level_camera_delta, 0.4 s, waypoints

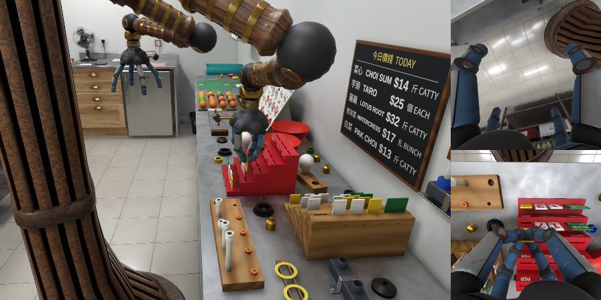R 85 458 1008, -1 100 -1, 63 1 78, 6, tips 0 -12 178, 11 -1 178, -1 13 177, -13 1 178. L -414 325 1501, 0 100 0, 50 0 -87, 195, tips 0 110 179, 110 0 179, 0 -110 179, -110 0 179. Base. Camera 602, 1 39 92, 100 -2 0

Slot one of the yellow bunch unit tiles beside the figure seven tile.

R500531500500499502494t499511493i483502489m503487492r516495490 L500500500500500500500 B500500500
